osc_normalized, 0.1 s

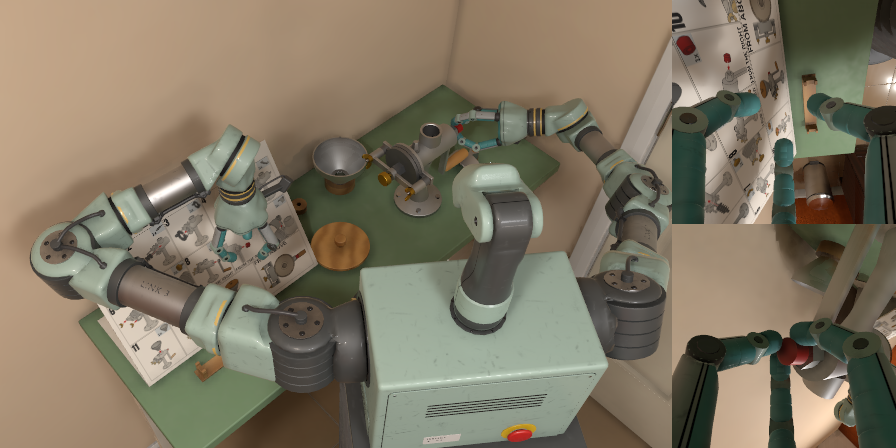R 675 -160 160, 29 92 -25, -94 32 9, 11, tips 0 -10 142, 16 5 144, -13 4 144. L 358 301 210, -1 0 -100, -52 -85 1, 45, tips 0 30 146, 26 -15 147, -26 -15 147. Base. Camera -398 221 1227, 61 -7 -79, -11 -99 0

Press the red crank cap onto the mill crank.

[-0.006, 0.010, -0.001, 0.000, 0.001, 0.006, 1.00, 0.000, 0.000, 0.000, 0.000, 0.000, 0.000, 0.000, 0.000, 0.000, 0.002, -0.002, 0.000, 0.000, 0.000, 0.000, 0.37, 0.000, 0.000, 0.000, 0.000, 0.000, 0.000, 0.000, 0.000, 0.000, 0.000, 0.000, 0.000]
